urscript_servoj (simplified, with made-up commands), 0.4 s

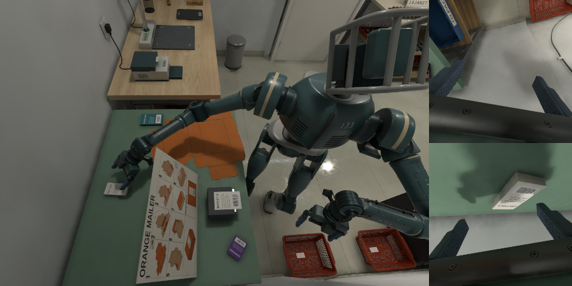R joints 19 57 -3 61 41 -45 17, 519 -704 58, 59 -41 -69, 56 83 -1, 110. L joints 72 41 -78 125 65 -96 80, 399 128 130, 24 1 -97, 0 100 1, 110. Torso joints 393. Base. Camera 678 -204 901, -51 -18 -84, -41 91 5
right: servoj([0.3325, 0.9916, -0.0451, 1.0621, 0.7211, -0.7870, 0.2880])
right: rq_move(1)
left: servoj([1.2646, 0.7201, -1.3674, 2.1798, 1.1383, -1.6680, 1.3959])
left: rq_move(0)
set_torso([0.393])
set_base([0.000, 0.000, 0.0000])

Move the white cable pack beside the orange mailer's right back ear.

right: servoj([0.4341, 0.9409, -0.0946, 1.0140, 0.6575, -0.7936, 0.2960])
left: servoj([1.2639, 0.7210, -1.3672, 2.1784, 1.1388, -1.6662, 1.3939])
